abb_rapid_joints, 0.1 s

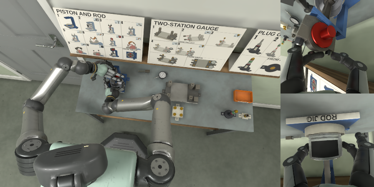R joints 64 5 -121 88 -5 -82 36, 561 60 57, 87 0 -50, 0 100 0, 77, tips 0 -52 145, 23 78 145, 0 43 145, -23 77 145. L joints 41 34 -37 101 -68 -22 -17, 600 54 215, 36 -61 -71, 78 61 -14, 15, tips 0 18 129, 23 -76 147, 0 -15 130, -23 -88 140. Torso joints 848. Base. Camera 156 -157 1307, 27 3 -96, 12 -99 0
T_ROB_R: MoveAbsJ [63.9,4.6,-121.4,87.6,-4.7,-82.1,35.9], vmax, fine, tool0;
T_ROB_R: g_MoveTo 77.0;
T_ROB_R: Set_thumb [0.0,-52.0,144.9];
T_ROB_R: Set_index [23.0,77.8,145.3];
T_ROB_R: Set_middle [0.0,42.8,145.0];
T_ROB_R: Set_ring [-23.0,77.3,145.2];
T_ROB_L: MoveAbsJ [40.6,33.8,-36.6,100.9,-68.3,-21.8,-16.8], vmax, fine, tool0;
T_ROB_L: g_MoveTo 14.5;
T_ROB_L: Set_thumb [0.0,17.6,128.9];
T_ROB_L: Set_index [23.0,-76.4,147.3];
T_ROB_L: Set_middle [0.0,-14.6,130.5];
T_ROB_L: Set_ring [-23.0,-87.9,140.1];
Set_torso [848.5];
Set_base [0.0,0.0,0.0];

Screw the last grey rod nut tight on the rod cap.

T_ROB_R: MoveAbsJ [64.0,4.6,-121.4,87.7,-4.7,-82.2,35.9], vmax, fine, tool0;
T_ROB_R: g_MoveTo 61.9;
T_ROB_R: Set_thumb [0.0,-37.0,144.7];
T_ROB_R: Set_index [23.0,78.4,145.0];
T_ROB_R: Set_middle [0.0,22.7,141.5];
T_ROB_R: Set_ring [-23.0,78.0,145.3];
T_ROB_L: MoveAbsJ [38.5,33.7,-36.5,104.8,-66.0,-28.4,-10.8], vmax, fine, tool0;
T_ROB_L: g_MoveTo 15.1;
T_ROB_L: Set_thumb [0.0,18.2,128.9];
T_ROB_L: Set_index [23.0,-86.1,141.1];
T_ROB_L: Set_middle [0.0,-14.9,130.4];
T_ROB_L: Set_ring [-23.0,-87.6,140.5];
